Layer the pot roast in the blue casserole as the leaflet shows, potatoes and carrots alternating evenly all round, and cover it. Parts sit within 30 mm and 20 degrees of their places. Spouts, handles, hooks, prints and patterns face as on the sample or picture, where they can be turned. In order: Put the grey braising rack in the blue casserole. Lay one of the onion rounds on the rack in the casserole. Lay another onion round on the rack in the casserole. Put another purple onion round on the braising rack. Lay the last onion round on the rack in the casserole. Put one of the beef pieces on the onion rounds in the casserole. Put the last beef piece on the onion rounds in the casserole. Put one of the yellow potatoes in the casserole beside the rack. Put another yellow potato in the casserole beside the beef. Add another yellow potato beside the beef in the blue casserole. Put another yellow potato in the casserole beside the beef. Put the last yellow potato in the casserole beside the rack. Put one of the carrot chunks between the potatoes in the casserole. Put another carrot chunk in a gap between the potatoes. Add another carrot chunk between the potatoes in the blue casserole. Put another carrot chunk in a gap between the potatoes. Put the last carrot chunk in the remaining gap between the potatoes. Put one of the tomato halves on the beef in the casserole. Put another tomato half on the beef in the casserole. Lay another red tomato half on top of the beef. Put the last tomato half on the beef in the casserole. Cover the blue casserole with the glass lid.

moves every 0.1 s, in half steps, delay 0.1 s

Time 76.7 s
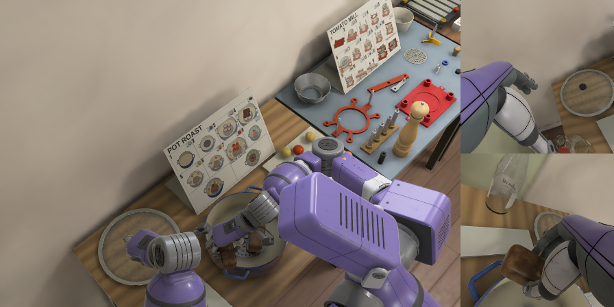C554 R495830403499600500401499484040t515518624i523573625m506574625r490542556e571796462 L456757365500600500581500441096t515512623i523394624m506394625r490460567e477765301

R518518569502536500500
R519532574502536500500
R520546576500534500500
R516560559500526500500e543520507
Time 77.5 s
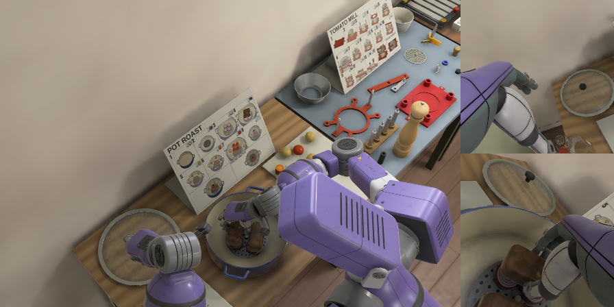C554 R502848429500600500404500528040t515518624i523573625m506574625r490542556e587804467 L456757365500600500581500441096t515512623i523394624m506394625r490460567e477765301

hold
R500500500
hold
Rt500509499i500495499m500495499r500501500
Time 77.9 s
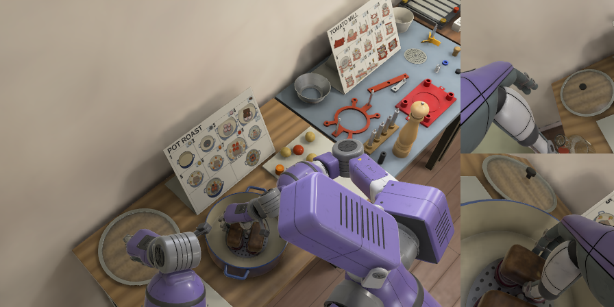C554 R502850429500600500404500528040t515518624i523573625m506574625r490542556e588805466 L456757365500600500581500441096t515512623i523394624m506394625r490460567e477765301

Rt500503500i500498500m500498500
Rt500499500i500501500m500501500r500499500
Rt500499500i500502500r500499500
Rt500499500i500502500m500502500
Rt500498500i500502500m500502500
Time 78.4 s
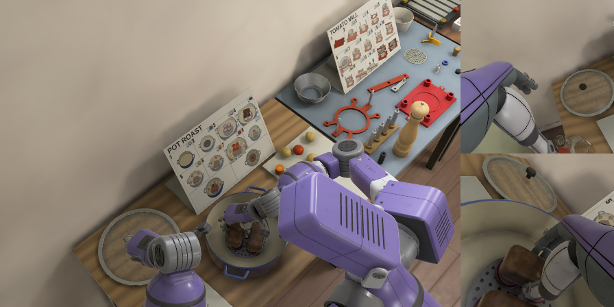C554 R502850429500600500404500528043t514516624i524574626m506575626r490542556e588805466 L456757365500600500581500441096t515512623i523394624m506394625r490460567e477765301

Ri500502500m500502500
hold
R500498500t500501500i500502500m500501500r500499504
R503482505r500499505
R509464514500502500500t501501500r500499507
R525454536500506498500r500499506
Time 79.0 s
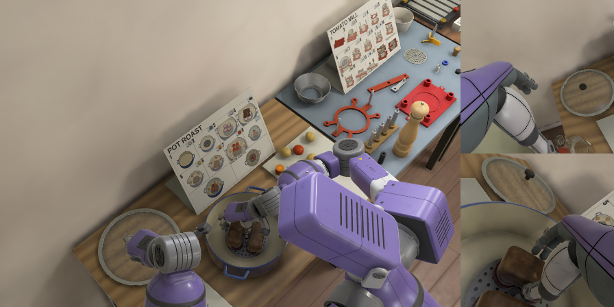C554 R502847430499600500404499529047t514515624i524578626m506578626r490541560e588804467 L456757365500600500581500441096t515512623i523394624m506394625r490460567e477765301

R539452558500510500500
R551462575500514500500r500500503e570462527
R558472582500514500500e581460524
R561480587500516500500
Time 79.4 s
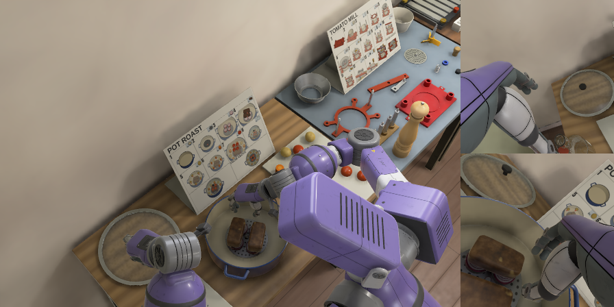C554 R511838443500600500407500536047t515515624i524578626m506578626r490540566e598798472 L456757365500600500581500441096t515512623i523394624m506394625r490460567e477765301

R561486587500518500500
R562492589500520498500
R561494587500520498500
R559496587500520500500
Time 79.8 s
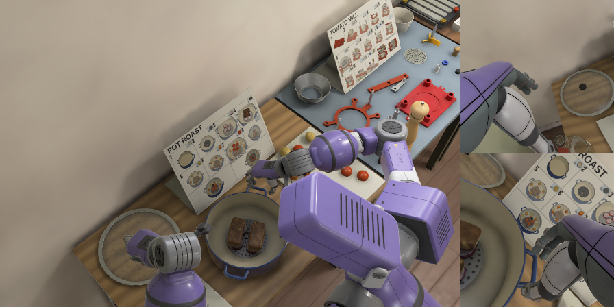C554 R525836462500600500412500548047t515515624i524578626m506578626r490540566e616791474 L456757365500600500581500441096t515512623i523394624m506394625r490460567e477765301

R562498589500522500500
R562500589500522500500
R561500587500522500500
R560500589500522500500
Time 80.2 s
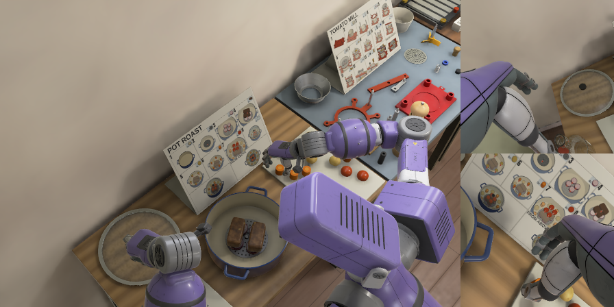C554 R538835481500600500421500562047t515515624i524578626m506578626r490540566e631785472 L456757365500600500581500441096t515512623i523394624m506394625r490460567e477765301

R560500589500520500500
R562500589502520498500
R563502587500520498500
R562502589500520500500
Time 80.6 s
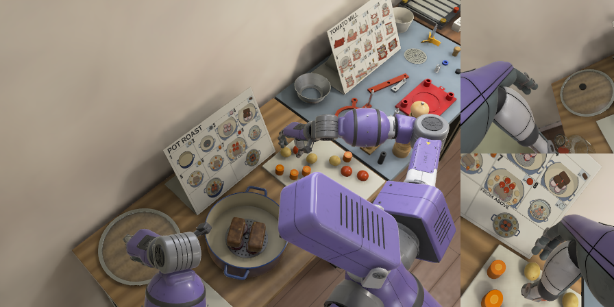C554 R551835500500600500432500573047t515515624i524578626m506578626r490540566e641780469 L456757365500600500581500441096t515512623i523394624m506394625r490460567e477765301

R560502589502518500500
R559504585502516500500
R558506582500516500500
R547506567500514500500
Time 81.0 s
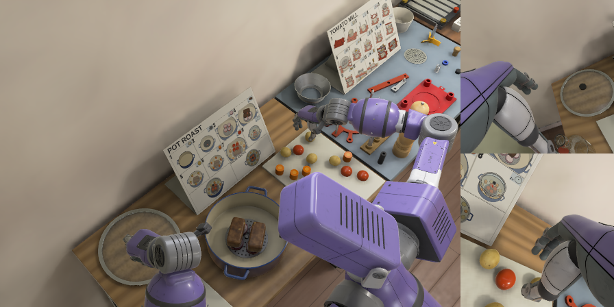C554 R564836519500600500442500581047t515515624i524578626m506578626r490540566e646777467 L456757365500600500581500441096t515512623i523394624m506394625r490460567e477765301

R536508551
R519506527502504500500
hold
hold
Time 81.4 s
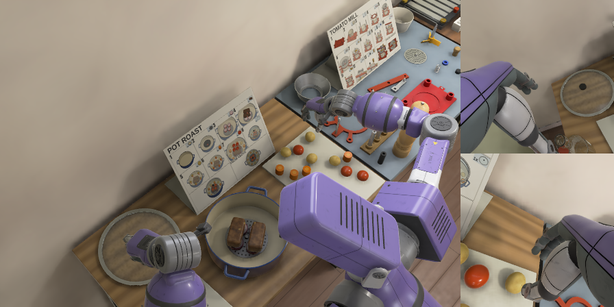C554 R570837528499600500446500584047t515515624i524578626m506578626r490540566e646777467 L456757365500600500581500441096t515512623i523394624m506394625r490460567e477765301

hold
R500522498498508498500t500498500i500502500m500503500
R500546498498516498500
R500564498500514500500i500502500
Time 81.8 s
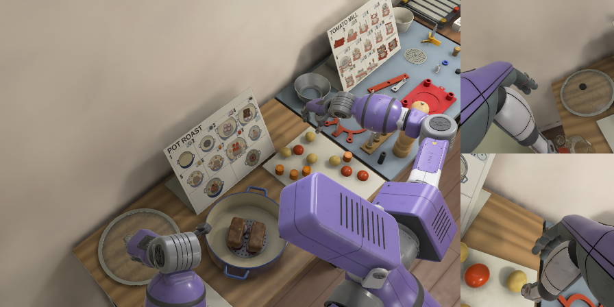C554 R571840527500600500450500586049t515515624i524579626m506579626r490540566e646777467 L456757365500600500581500441096t515512623i523394624m506394625r490460567e477765301

R500572498500506500500
R500560500e486510507
R500540500e489504506
R500514502e496504501
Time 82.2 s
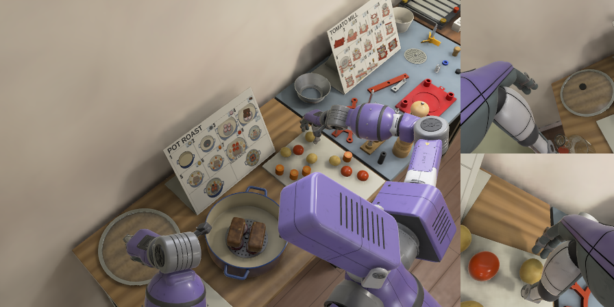C554 R571853527500600500454500589052t515514624i524580626m506581626r490540566e643781468 L456757365500600500581500441096t515512623i523394624m506394625r490460567e477765301

R500508498
hold
hold
Rt500503500i500497500m500496500
Rt500506500i500495500m500494500
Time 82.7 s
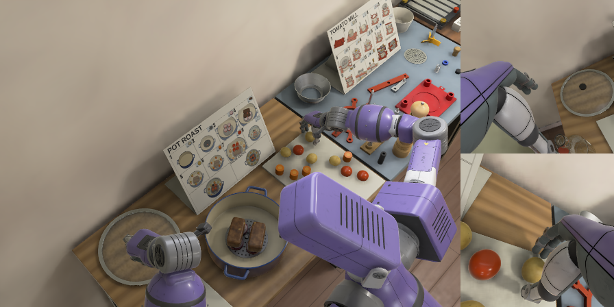C554 R571855527500600500454500589052t515514624i524580626m506581626r490540566e642781468 L456757365500600500581500441096t515512623i523394624m506394625r490460567e477765301

Ri500495500
Rt500505500i500495500m500494500
Rt500504500i500495500m500494500
Rt500504500i500494500m500494500
